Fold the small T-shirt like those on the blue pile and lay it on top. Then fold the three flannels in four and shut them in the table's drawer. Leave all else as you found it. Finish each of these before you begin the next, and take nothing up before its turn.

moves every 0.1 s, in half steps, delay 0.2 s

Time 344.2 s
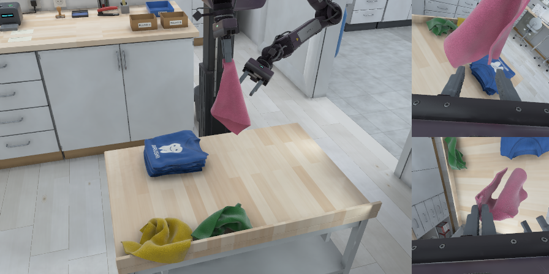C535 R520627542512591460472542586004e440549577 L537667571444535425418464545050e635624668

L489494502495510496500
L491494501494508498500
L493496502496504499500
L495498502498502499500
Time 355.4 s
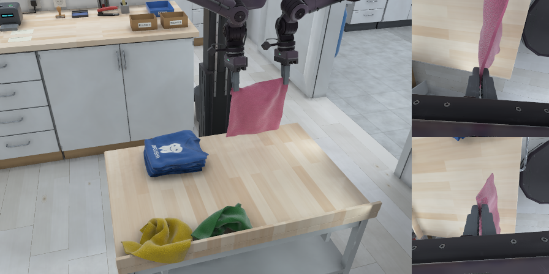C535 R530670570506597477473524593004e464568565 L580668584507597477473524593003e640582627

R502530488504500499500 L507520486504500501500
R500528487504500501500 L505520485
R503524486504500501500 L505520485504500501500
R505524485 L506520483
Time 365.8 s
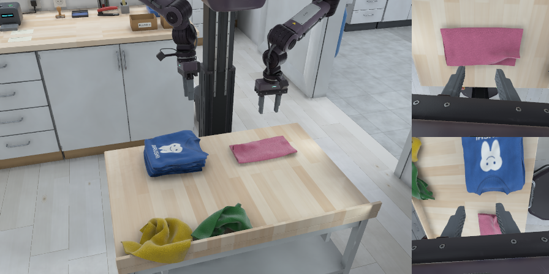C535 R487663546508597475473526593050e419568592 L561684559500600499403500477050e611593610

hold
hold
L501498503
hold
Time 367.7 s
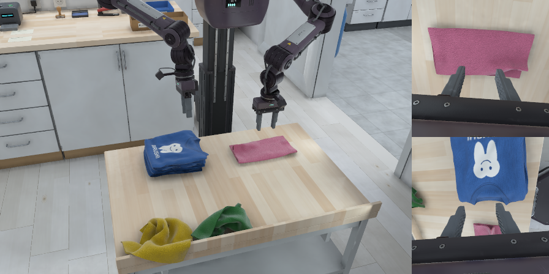C535 R486683546508597475473526593050e419588593 L561704558500600499404500472050e609612609

R501522503e501536498 L501522503e499532497
hold
hold
hold
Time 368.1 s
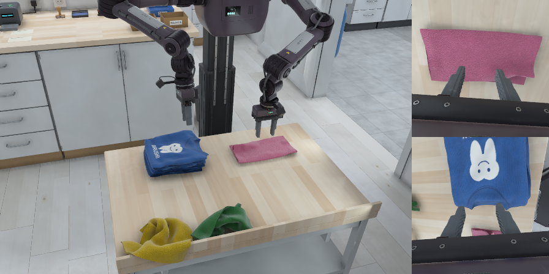C535 R486689546508597475473526593050e418594593 L561710558500600500404500472050e610618609

hold
hold
L501506504500498500495
L501512504
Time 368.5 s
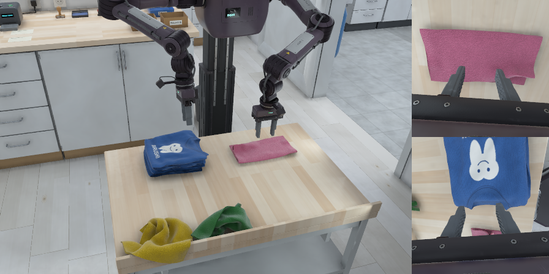C535 R486689546508597475473526593050e418595594 L561710558500600499404500472050e610618609

L501522504
L501530504
L501536504
L501538504
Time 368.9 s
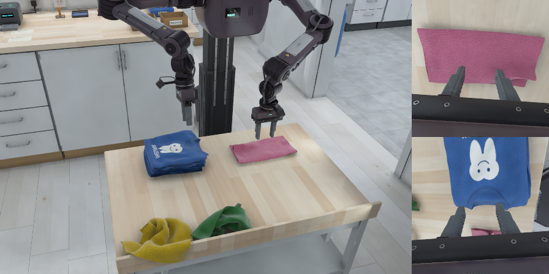C535 R486689546508597475473526593050e418595594 L561713558500600500404500471045e609620609

L501536504
L501532504
L501524504
L501516503
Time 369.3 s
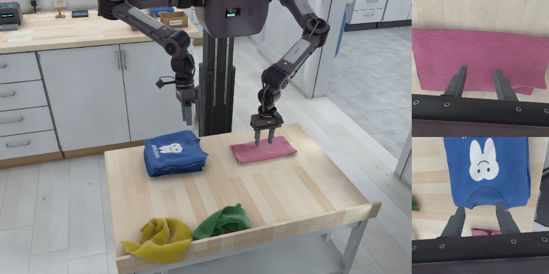C535 R486689546508597475473526593050e418595594 L560722559500600500404500472045e606624609

L501506503
hold
hold
L501500503502500501500
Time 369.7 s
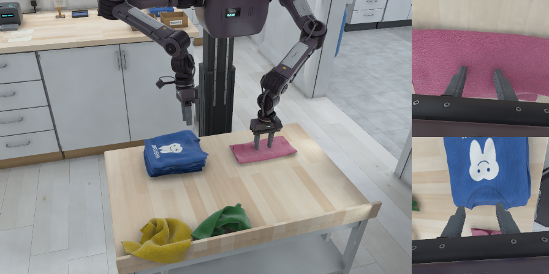C535 R486689546508597475473526593050e418595594 L560726559500600500404500472045e605626610

L501504503
L501506504
L501506504
L501506503
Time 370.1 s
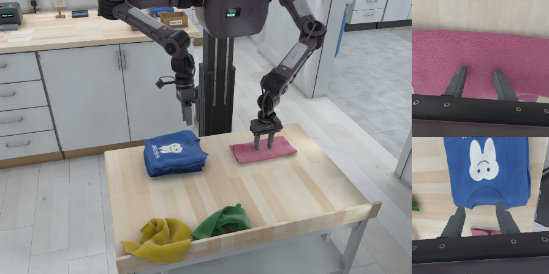C535 R486689546508597475473526593050e418595594 L560727559500600501404500472045e604626610

L501508503
L501508503
L501510503
L501508503
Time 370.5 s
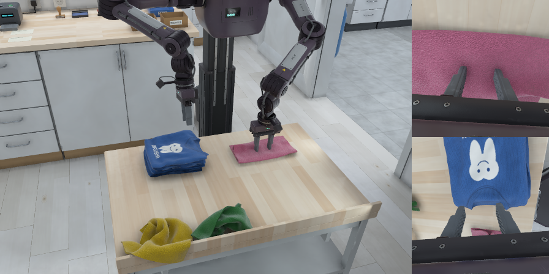C535 R486689546508597475473526593050e418595594 L560728559500600501404500472045e603626610

hold
L501506503
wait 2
L503506503499500502493
hold
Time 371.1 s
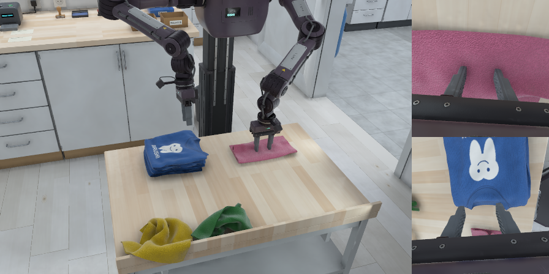C535 R486689546508597475473526593050e418595593 L560728559500600501404500472045e603626610

L503504503500498500490
L505504504
L504506506500500500490
L506506506500500500490
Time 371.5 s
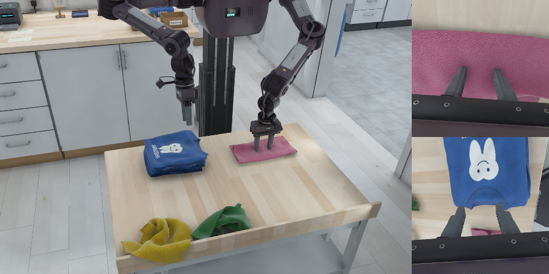C535 R486689546508597475473526593050e418595593 L560728559500600500404500471038e604627610

R501498503 L506504506500500500490
hold
L504506506500500500493
L506508506
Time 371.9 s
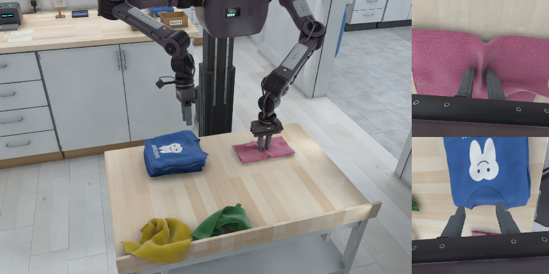C535 R486689546508597475473526593050e418595594 L561728559500600500404500471019e604626610

L506506506500500500494
L506506506500500500494
L508508507
hold
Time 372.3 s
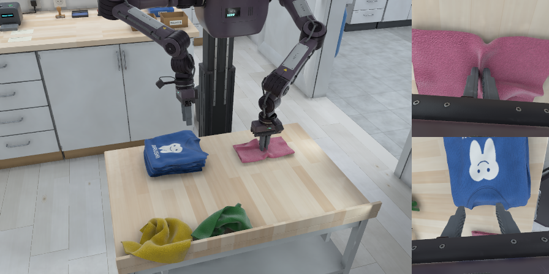C535 R486689546508597475473526593050e418595594 L561728559499600500404499471006e605627610

L508506507
hold
hold
hold
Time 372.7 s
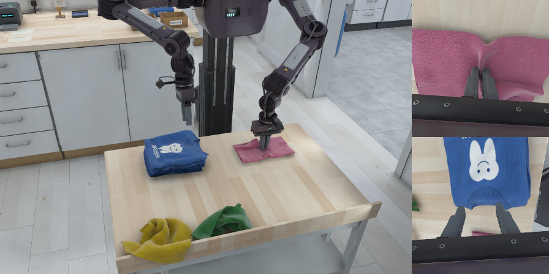C535 R486689546508597475473526593050e418595593 L561728559499600499404499471006e606627610

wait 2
L505498504
L506496506
L506490506501500498500
L505480504
L501468503
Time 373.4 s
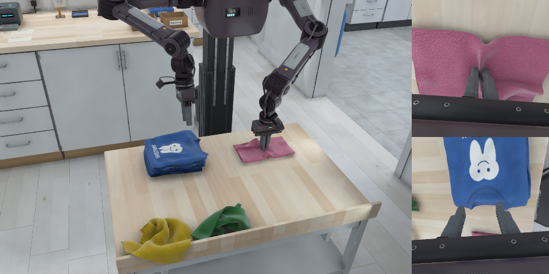C535 R486689546508597476473526593050e418595594 L562727559499600500404499471006e607626610

L499460502
L501458503
L503456503501500498500
L502454501
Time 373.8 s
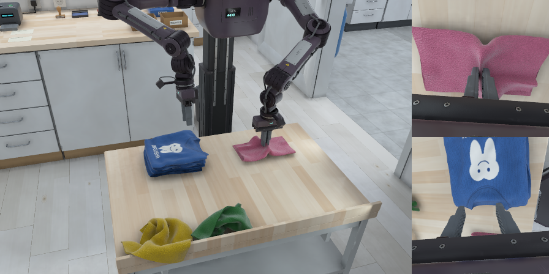C535 R486689546508597475473526593050e418595594 L562720559500600500404500471005e609623610

L499454502e501470490
L501456503e504460489
L503456503e502458488
L503460503e501460490
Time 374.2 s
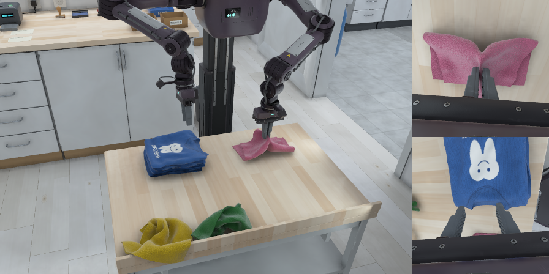C535 R486689546508597475473526593050e418595594 L562711559501600500404501471005e611616608

L501464503e496462488
L501472503e496472492
L502478501e496478494
L506484500500498500500e496480494
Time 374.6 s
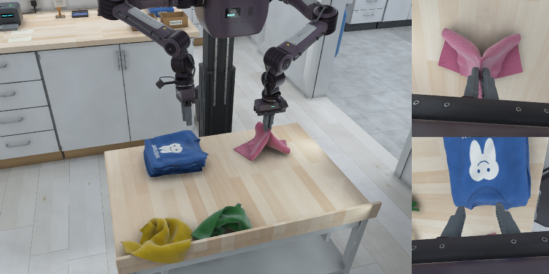C535 R486689546508597475473526593050e418595594 L562702559501600500404501471005e612608607

L509484499500494500500e496480494
L515486494498488499500e496480494
L521488488496484499500e499474497
L526490486496478499500e502478501
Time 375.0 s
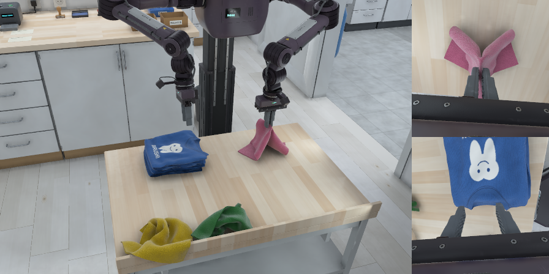C535 R486689546508597476473526593050e418595594 L563699558501600500405501469005e612604606

L529488483496474501500e508490503
L534488480494470500500e511498504
L538490477492468499500e511502504
L540490476492464499500e509502503
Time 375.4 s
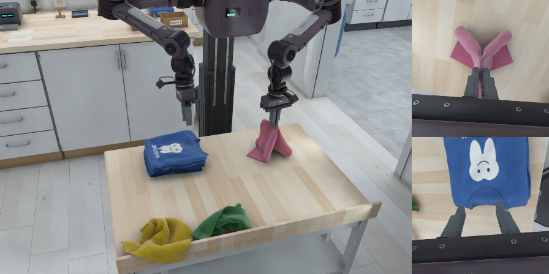C535 R486689546508597475473526593050e418594594 L568697555502600498411501455005e614600607

L541490474492462499500
L543494475491464501500
L543494473491464501500
L541494472491464501500
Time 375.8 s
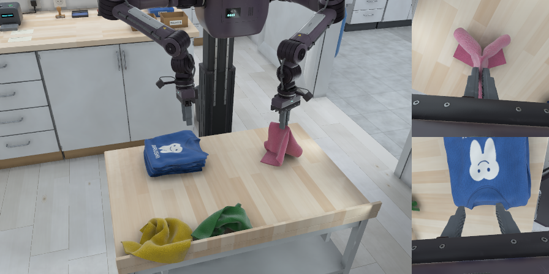C535 R486689546508597475473526593050e418595594 L577695549503600493426498433005e617600608

L541494474491464501500
L538496475490466503500
L536496474490470503500
L539498473489470502500
